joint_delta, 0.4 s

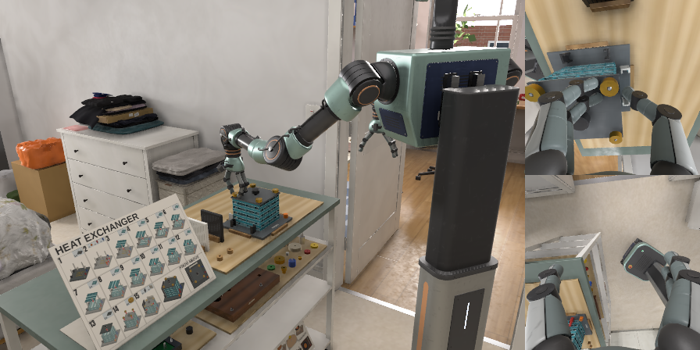R joints 36 -9 77 -9 -113 148, 583 -168 227, -1 0 -100, -83 -56 1, 126, tips 0 -80 143, 12 78 144, -12 79 144. L joints 30 31 63 28 -97 -166, 538 492 154, -1 -1 -100, 88 47 -2, 30, tips 0 23 145, 12 -28 146, -12 -22 145. Torso joints 917. Base. Camera -940 847 759, 90 -28 -33, -31 -95 -3

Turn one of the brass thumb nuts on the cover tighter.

R499500501500500500500t500501500i500500500m500500500 L488510522510496496506t500502501i500496501m500498502 B500500500
